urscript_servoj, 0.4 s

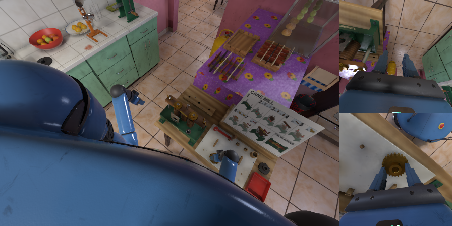R joints 6 -17 94 4 -72 -37, 329 -226 802, 9 5 -99, -50 87 0, 51. L joints 40 -3 116 21 -97 -49, 421 396 1014, 41 -11 -90, 26 97 0, 41. Torso joints 825. Base. Camera 88 26 1731, 41 19 -89, 41 -91 0
servoj([0.0989, -0.2982, 1.6413, 0.0666, -1.2607, -0.6412]) # right
rq_move(116) # right
servoj([0.6899, -0.0579, 2.0330, 0.3610, -1.7002, -0.8519]) # left
rq_move(144) # left
set_torso([0.825])
set_base([0.000, 0.000, 0.0000])

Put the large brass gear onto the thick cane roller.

servoj([0.0926, -0.2957, 1.6253, 0.0600, -1.2433, -0.6348]) # right
rq_move(202) # right
set_base([0.000, 0.000, 0.0002])
